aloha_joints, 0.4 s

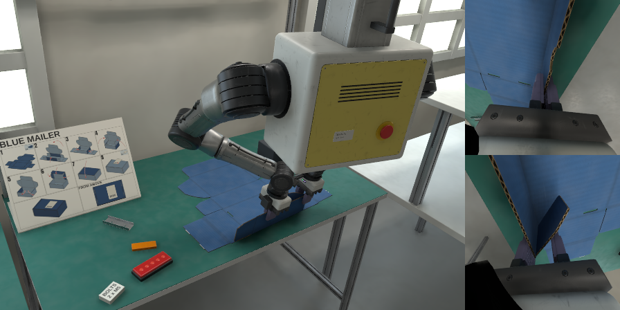R joints 57 37 -120 113 28 -61 -3, 308 -154 866, 17 4 -99, 95 27 17, 28. L joints 55 9 -124 106 34 -76 46, 247 7 863, 17 5 -98, -94 -28 -18, 3. Torso joints 542. Base. Camera -767 589 1733, 80 -34 -49, -35 -93 7
[0.957, 0.165, -2.165, 1.856, 0.602, -1.335, 0.806, 0.03, 0.992, 0.642, -2.098, 1.971, 0.492, -1.058, -0.054, 0.30, 0.542, 0.000, 0.000, 0.000]

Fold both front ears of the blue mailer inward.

[0.963, 0.166, -2.165, 1.865, 0.603, -1.339, 0.800, 0.30, 0.962, 0.612, -2.089, 1.983, 0.461, -1.094, -0.019, 0.09, 0.542, 0.000, 0.000, 0.000]
